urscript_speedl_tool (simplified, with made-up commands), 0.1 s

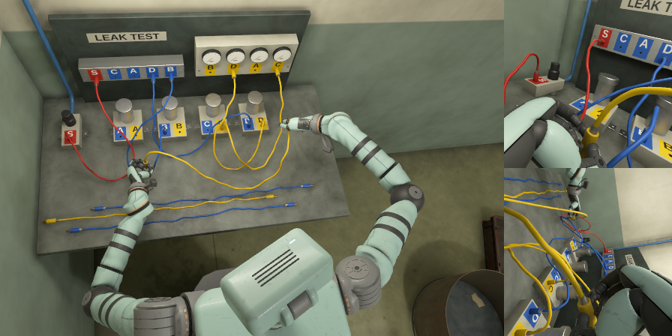R 278 1110 677, -20 84 51, -98 -20 -6, 0, tips 15 27 90, 16 49 91, 5 30 64. L -189 1251 568, 45 48 76, 86 0 -51, 0, tips 16 -29 90, 15 -49 91, 5 -28 67. Base. Camera 1340, 13 90 41, 99 -14 0

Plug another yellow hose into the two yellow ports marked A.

right: speedl(in_tool([0.007, 0.000, -0.012, 0.00, 0.00, 0.00]), a=5)
right: rq_move(255)
right: set_thumb([0.000, 0.000, 0.000])
right: set_index([0.000, 0.000, 0.000])
right: set_middle([0.000, 0.000, 0.000])
left: speedl(in_tool([0.004, 0.008, -0.010, 0.00, 0.00, 0.00]), a=5)
left: rq_move(255)
left: set_thumb([0.000, 0.000, 0.000])
left: set_index([0.000, 0.000, 0.000])
left: set_middle([0.000, 0.000, 0.000])
set_base([0.048, 0.000, 0.02])
